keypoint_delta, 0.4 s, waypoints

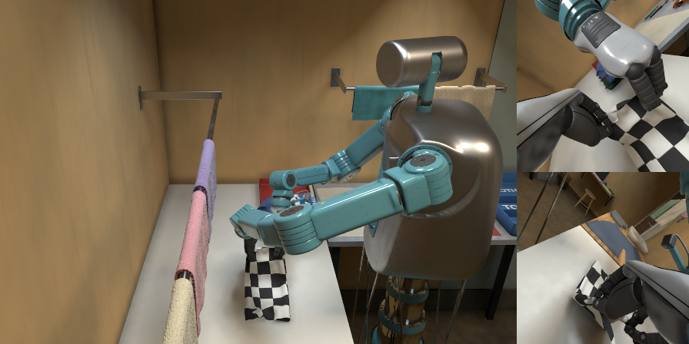R 72 877 1200, -9 100 2, -6 2 -100, 0, tips 16 40 123, 21 54 125, 4 53 124. L -22 877 1198, -1 100 6, 3 6 -100, 0, tips 15 -44 122, 21 -54 124, 4 -51 123. Base. Camera 986, 0 45 89, 100 0 0

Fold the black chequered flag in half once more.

R499496494502500500502500500t501515494i500491496m500498498 L500496492t502489496i499510496m500502499 B500500500
